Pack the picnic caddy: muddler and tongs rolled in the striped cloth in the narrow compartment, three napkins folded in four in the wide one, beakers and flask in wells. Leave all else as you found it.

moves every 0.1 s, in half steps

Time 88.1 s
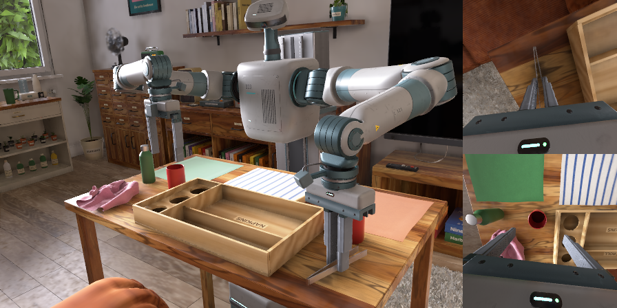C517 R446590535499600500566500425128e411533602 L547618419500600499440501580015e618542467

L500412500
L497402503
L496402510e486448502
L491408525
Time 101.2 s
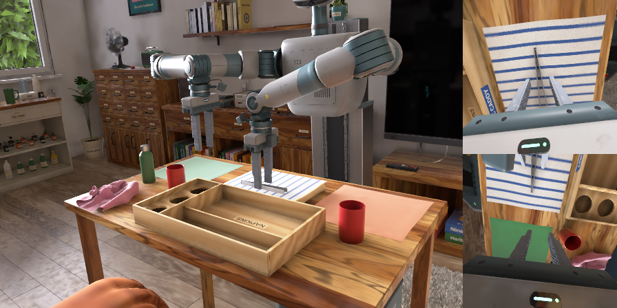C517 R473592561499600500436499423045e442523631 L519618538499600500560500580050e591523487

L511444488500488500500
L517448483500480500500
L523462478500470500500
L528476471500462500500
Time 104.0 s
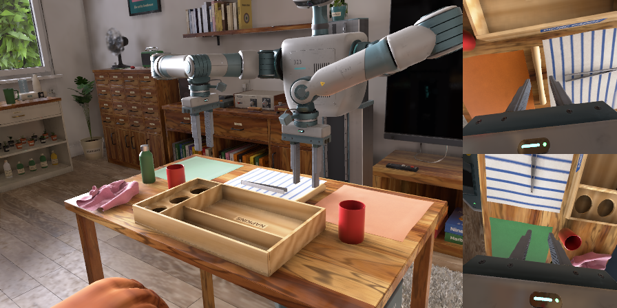C517 R473592561499600500436499423045e442523631 L548609509500600500424500565050e631514479

hold
hold
L502504499500500500496
L502508499
L503518497500500500496
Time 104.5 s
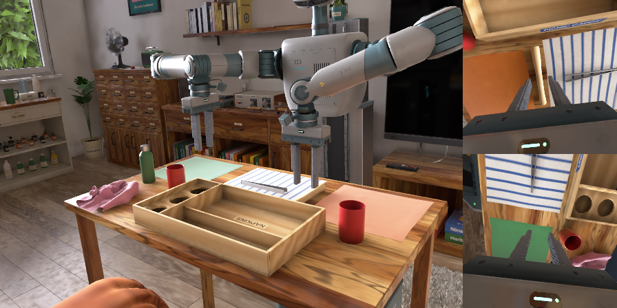C517 R473592561499600500436499423045e442523631 L548610509500600499424500565042e630515479

L503528497
L503542497500502500500
L503548497
L503550497
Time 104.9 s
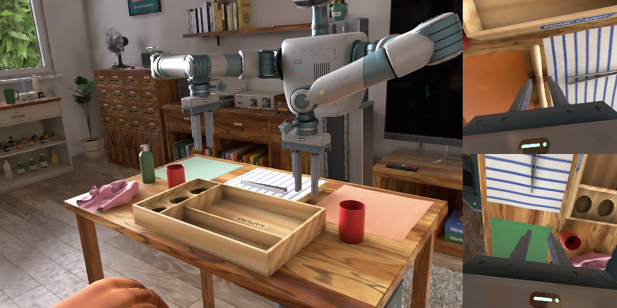C517 R473592561499600500436499423045e442523631 L548616509500600499424500565042e629518478

L503542497501502502500e428506507
L504532499501502502497
L503520497
hold
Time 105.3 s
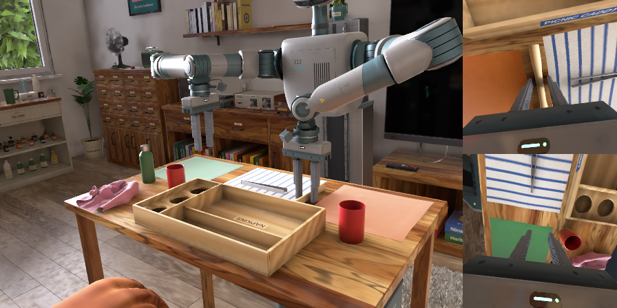C517 R473592561499600500436499423045e442523631 L548621509499600500425500566039e628521478

hold
hold
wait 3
L502502499500500500495
hold
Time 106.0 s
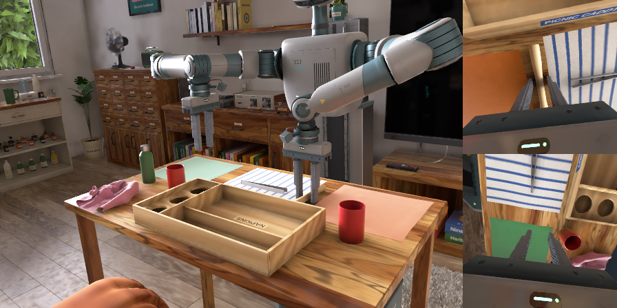C517 R473592561499600500436499423045e442523631 L549621509499600500425500566034e628521478

hold
L503502497500500500495
hold
L503502497500500500495
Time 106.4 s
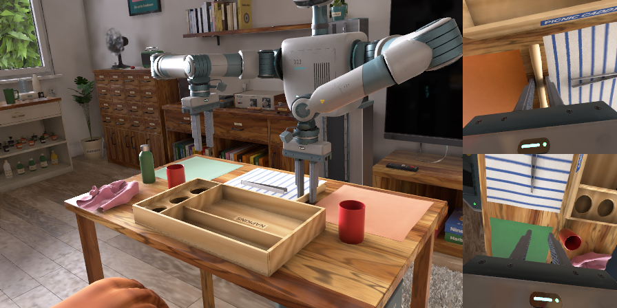C517 R473592561499600500436499423045e442523631 L549621509499600500425500566024e628521478

hold
L502502499500500500495
hold
L502502499500500500495
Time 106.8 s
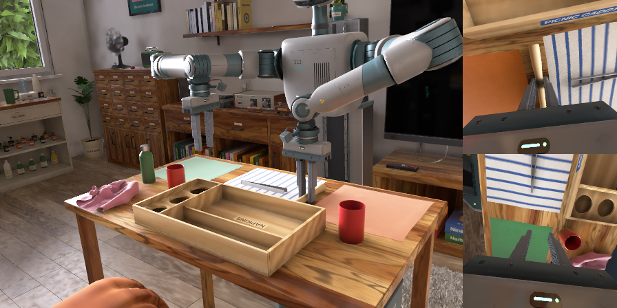C517 R473592561499600500436499423045e442523631 L549621509500600500425500566019e628521478

hold
L503502497500500500495
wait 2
L500498497500500500504
L500490497
L499474498500502500500
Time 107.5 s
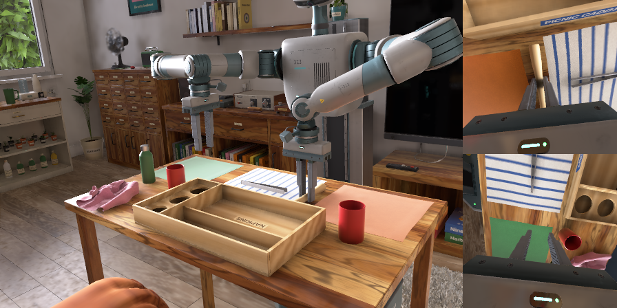C517 R473592561499600500436499423045e442523631 L549621509500600500425500566018e628521478

L498458501500504500500
L494452505501512502500
L489454509500520500500
L482468512500530500500
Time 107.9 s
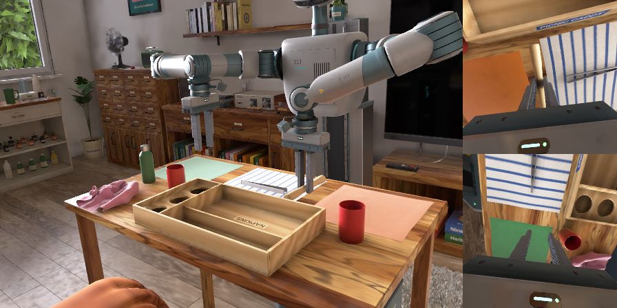C517 R473592561499600500436499423045e442523631 L547614510499600500428500570018e629517478

L474480516500536500500
L470494520500540500500
L467500522500544500500e392482519
L467502522500546500500e394482520
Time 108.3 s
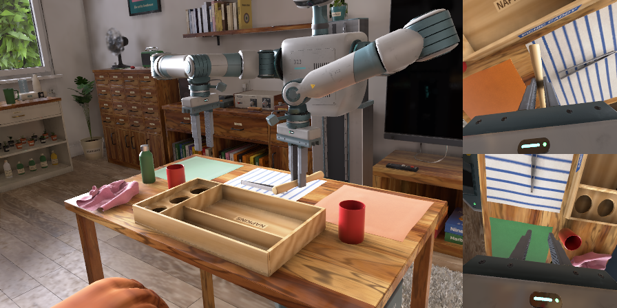C517 R473592561499600500436499423045e442523631 L543611513500600500445500584018e624516479

L468502521500546500500e396484521
L468500521500546500500e397488523
L468502521500546500500e394490525
L467502522500546500500
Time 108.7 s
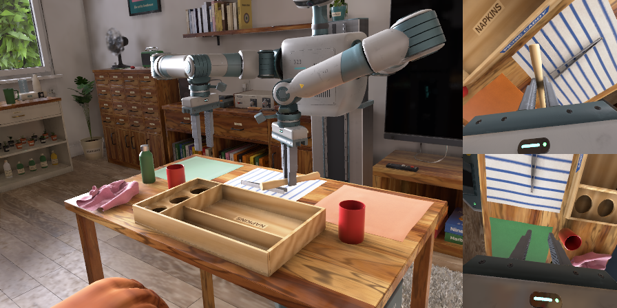C517 R473592561499600500436499423045e442523631 L537611517500600500469500595018e617515480

L467502522500546500500
L465502521501546502500
L467500520501546502500
L468502521500544503500
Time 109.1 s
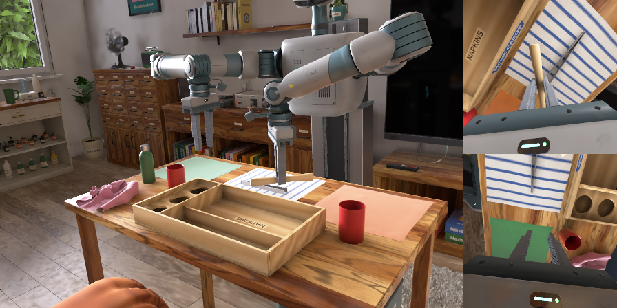C517 R473592561499600500436499423045e442523631 L531611521500600500495500600018e610516482

L468502521498544501500
L467502522498544501500
L467502522500546500500e398490537
L467502522500546500500
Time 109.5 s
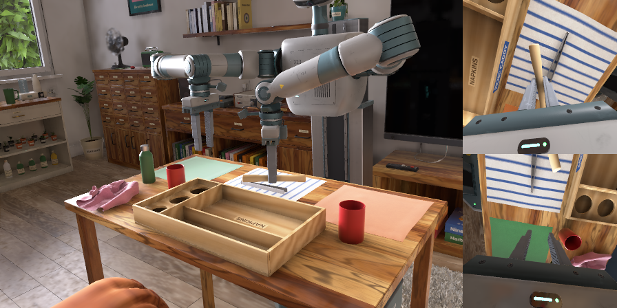C517 R473592561499600500436499423045e442523631 L525611525499600500520500598018e604517483

L468502521500546500500
L467502520498546501500
L468502521500546500500
L470506520498544501500
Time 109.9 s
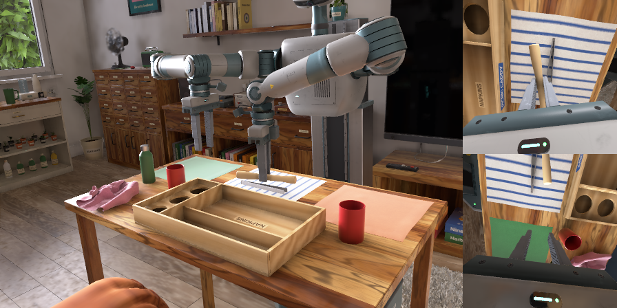C517 R473592561499600500436499423045e442523631 L519611529500600500545500589018e597517486

L471510519500540500500
L479520515500532500500
L485526510500522500500
L493528504
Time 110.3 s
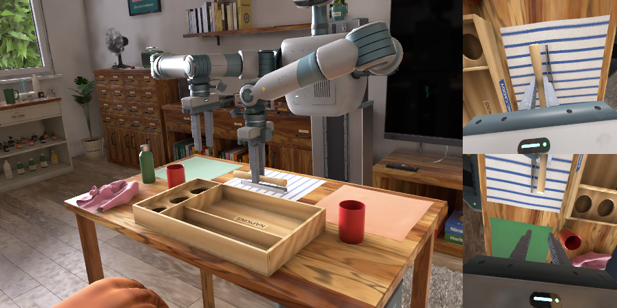C517 R473592561499600500436499423045e442523631 L515613532500600500562500578018e592519488

L497522500498506501500
hold
hold
hold
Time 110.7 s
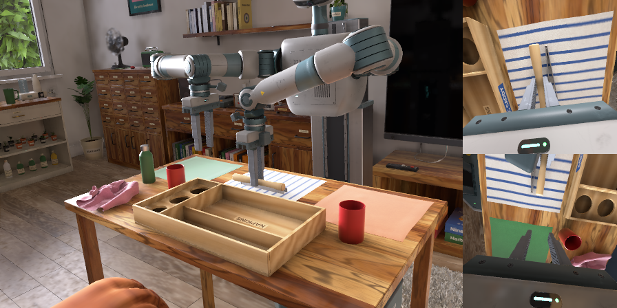C517 R473592561499600500436499423045e442523631 L514616532499600499564501577018e591521488

hold
L503504497
L503508497
L503514497
L503520497
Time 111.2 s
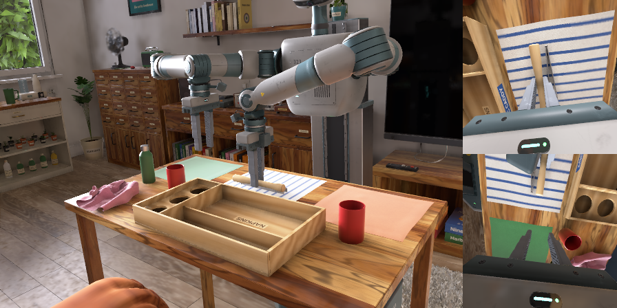C517 R473592561499600500436499423045e442523631 L514617532500600500564501577018e591521488

L502524499
L502524499e436508532
L503520497e440500531
hold
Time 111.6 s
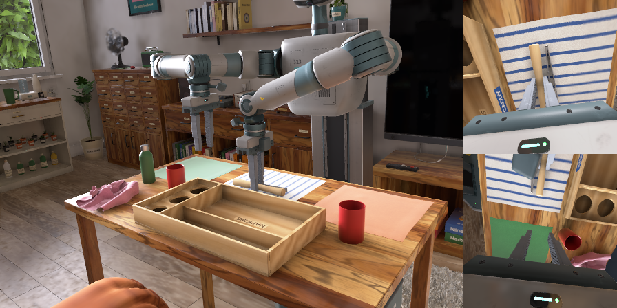C517 R473592561499600500436499423045e442523631 L514620532500600500564501577018e590523488

L503508497
hold
hold
hold
L503502497500500500510
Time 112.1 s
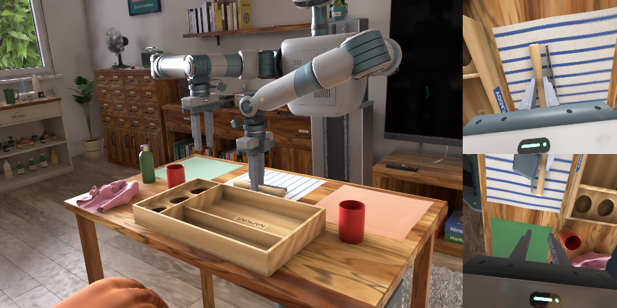C517 R473592561499600500436499423045e442523631 L514621532499600499564501577018e590523488

L503502497500500500509
hold
hold
hold
hold
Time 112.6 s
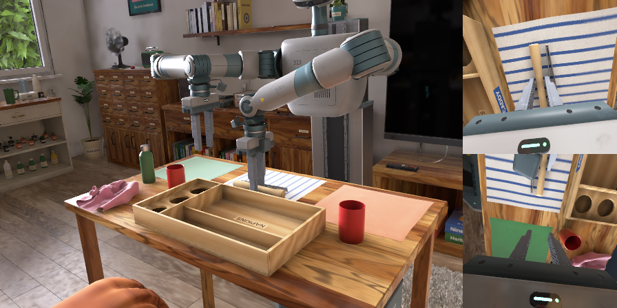C517 R473592561499600500436499423045e442523631 L514621532500600500564501577027e590523488

L503498497
L503494497
L503482497
L503472497
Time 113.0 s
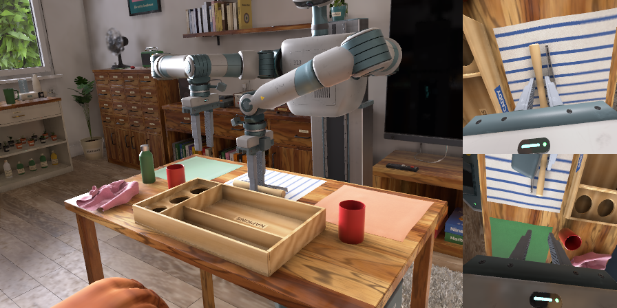C517 R473592561499600500436499423045e442523631 L514619532500600500564501577027e590522488

L503464497
L503464497
L504472499
L503480497
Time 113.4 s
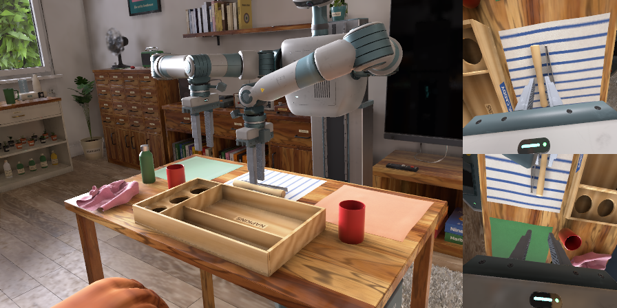C517 R473592561499600500436499423045e442523631 L514613532500600499564501577027e591519488

hold
hold
L503502497
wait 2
R503504495502500499495 L503502495500500500513
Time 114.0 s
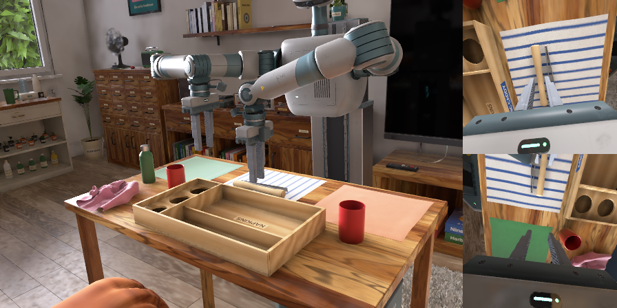C517 R473592561499600500436499423045e442523631 L514612532500600500564501577027e592518488

R507510489 L505502488
R517520476 L513502471
R525532461 L520502455
R532546445 L526504434
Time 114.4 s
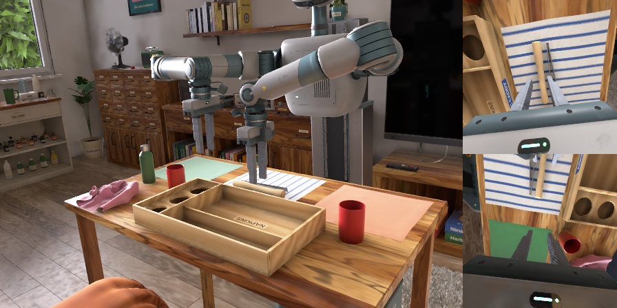C517 R475594558500600500436500423040e443525627 L516612529500600500564501577040e594519487

R539558431500502500500 L530504421e493496504
R541566424 L534504412e498492501
R543570423 L534504410
R540572428 L532512416
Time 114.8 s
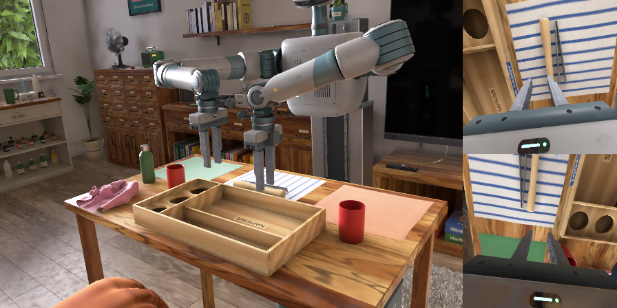C517 R481604546500600501436501424040e448531615 L520612516499600500564500577040e603519483

R536576437 L527524426
R525574451 L519536445
R516566466 L512542461
R509550482 L506538479
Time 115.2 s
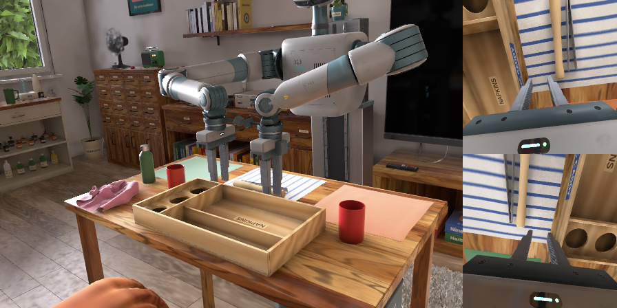C517 R485616537500600501435501424040e452538606 L524617506500600500564500577040e608523481

R505532491 L504528489
R503518495 L501514494
R503508497
L502504499
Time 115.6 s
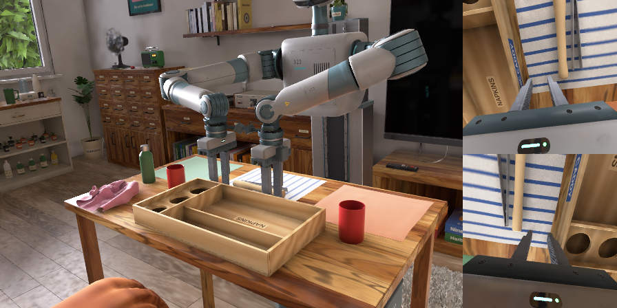C517 R485620536500600500436500424040e453541606 L524620504500600500564501577040e608525481

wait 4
L503502500
R500500500
hold
hold
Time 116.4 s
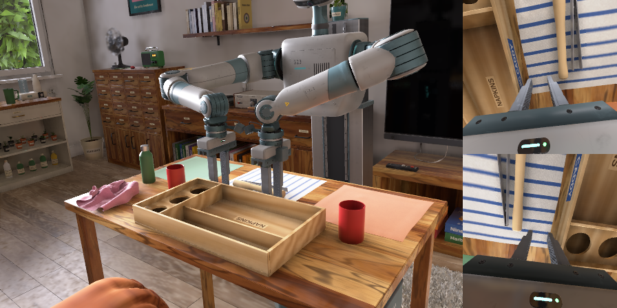C517 R485620537500600500436500424040e453541606 L524620505500600500564501577040e608525481

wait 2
R504504499 L502504499
R504508499 L502506499
R504512499 L503510500
R504516499 L504514499502500499500
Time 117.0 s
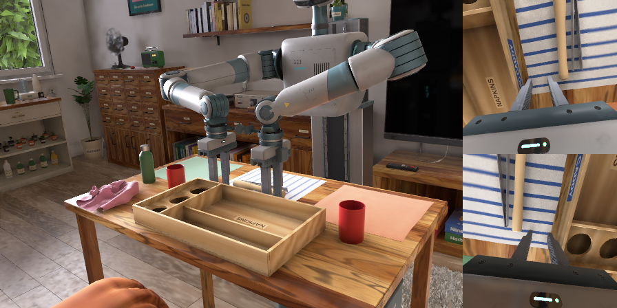C517 R485621537500600500436500424040e453541606 L524621505500600500564501577040e608525481

R504514499 L504514499
R504512499 L503512497
hold
hold
